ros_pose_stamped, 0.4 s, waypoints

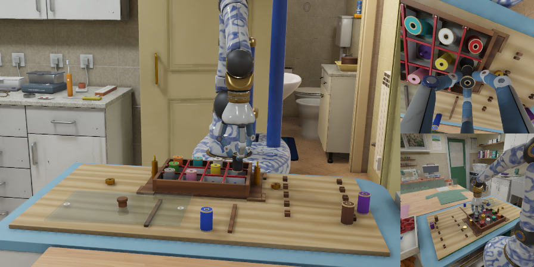R 387 56 106, 0 1 -100, 20 98 1, 22, tips 0 -19 146, 16 9 146, -16 10 146. Base. Camera 1688 158 501, -96 -15 -25, -16 99 1
pose: {position: {x: 0.3865, y: 0.0560, z: 0.1055}, orientation: {x: -0.102, y: -0.995, z: -0.003, w: 0.001}}
gripper: {position: 0.0215}
thumb: {thumb_x: 0.0000, thumb_y: -0.0185, thumb_z: 0.1455}
index: {index_x: 0.0163, index_y: 0.0093, index_z: 0.1455}
middle: {middle_x: -0.0164, middle_y: 0.0096, middle_z: 0.1459}
base: {forward: 0.0000, left: 0.0000, turn_left: 0.000}

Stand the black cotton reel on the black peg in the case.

pose: {position: {x: 0.3851, y: 0.0544, z: 0.1005}, orientation: {x: -0.103, y: -0.995, z: -0.002, w: 0.002}}
gripper: {position: 0.0065}
thumb: {thumb_x: 0.0000, thumb_y: -0.0037, thumb_z: 0.1382}
index: {index_x: -0.0026, index_y: -0.0001, index_z: 0.1355}
middle: {middle_x: 0.0033, middle_y: -0.0022, middle_z: 0.1342}
